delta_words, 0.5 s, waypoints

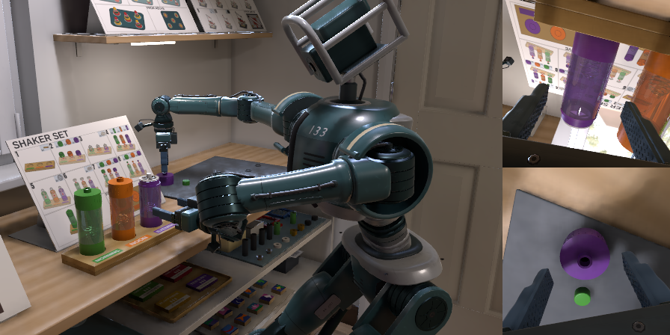R -293 485 1675, 0 100 0, -13 0 99, 75. L -206 467 1226, -80 1 60, -60 0 -80, 78. Base. Camera 558, 0 28 96, 100 -1 0

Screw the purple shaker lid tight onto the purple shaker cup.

R down 46 near 1 tipaway 0 close 40 L right 0 B500500500
